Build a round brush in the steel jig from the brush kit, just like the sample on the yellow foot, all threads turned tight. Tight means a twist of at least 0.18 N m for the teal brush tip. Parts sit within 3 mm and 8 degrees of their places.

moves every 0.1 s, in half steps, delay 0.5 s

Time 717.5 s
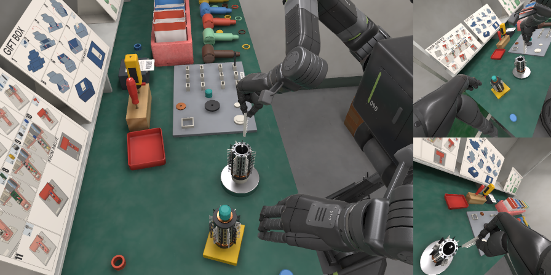C548 R524645402494600507427491568000t516539624i517552626m507545562r490543556l478542551e562586460 L537626310508598516589500454096t515512623i521394624m504394625r487393622l472396602e608632284

R502506501
hold
R502500504
hold
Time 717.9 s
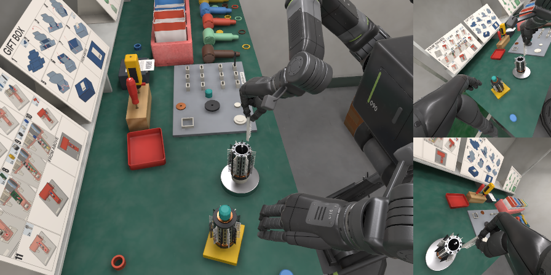C548 R525646399494600507428491569000t516539624i517552626m507545562r490543556l478542551e562586455 L537626310508598516589500454096t515512623i521394624m504394625r487393622l472396602e608632284

hold
hold
hold
hold
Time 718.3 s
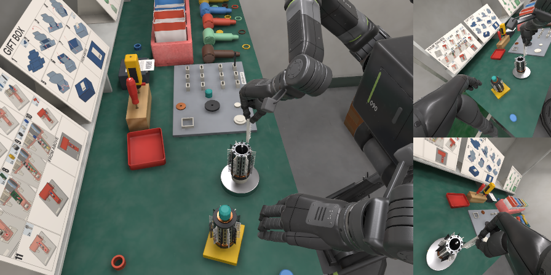C548 R525647399494600507428491569000t516539624i517552626m507545562r490543556l478542551e562587455 L537626310508598516589500454096t515512623i521394624m504394625r487393622l472396602e608632284

R502498504
hold
hold
R502498504
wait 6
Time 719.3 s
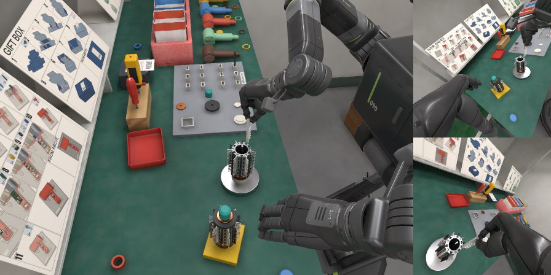C548 R525647399494600507428491569000t516539624i517552626m507545562r490543556l478542551e562587455 L537626310508598516589500454096t515512623i521394624m504394625r487393622l472396602e608632284

hold
R502504504502502504500
R502510504504504508500
R503512502
R502508501
R500506503
R502508504
R502508504
R503508502
